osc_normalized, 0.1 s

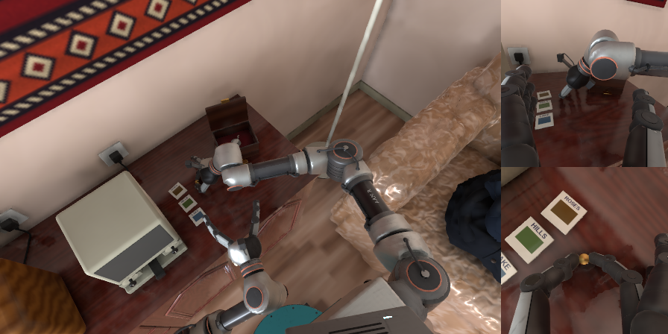R 707 -11 761, 35 44 -82, 85 -51 9, 10, tips 0 -15 144, 23 90 139, 0 12 146, -23 90 139. L 473 -28 924, 97 -23 -3, -23 -97 0, 126, tips 0 76 145, 23 -74 147, 0 -74 147, -23 -74 147. Camera 188 72 1748, 41 -25 -88, -56 -83 -3

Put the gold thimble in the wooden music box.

[0.000, 0.000, 0.012, 0.000, 0.000, 0.000, 1.00, 0.000, 0.000, 0.000, 0.000, -0.017, 0.010, 0.000, 0.000, 0.000, 0.000, -0.017, 0.010, 0.000, 0.000, 0.000, 0.000, 0.000, 0.000, -1.00, 0.000, 0.000, 0.000, 0.000, 0.000, 0.000, 0.000, 0.000, 0.000, 0.000, 0.000, 0.000]
